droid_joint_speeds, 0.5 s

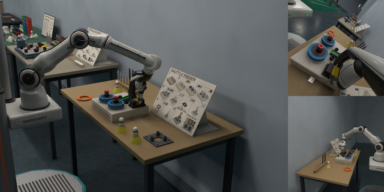R joints 31 47 67 -4 106 -162, 612 -222 98, -2 -2 -100, -1 100 -2, 38, tips 22 37 176, 34 97 177, 9 97 177, -14 61 80, -31 59 73. Torso joints 444. Base. Camera -409 -1990 875, 49 80 -35, 86 -52 0

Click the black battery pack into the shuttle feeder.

[0.00, 0.03, 0.01, 0.02, -0.05, 0.00, 0.83, 0.000, 0.004, -0.001, -0.002, -0.003, 0.000, -0.001, -0.004, -0.001, 0.000, 0.000, 0.000, 0.000, 0.000, 0.000, -0.001, 0.000, 0.000, 0.000]
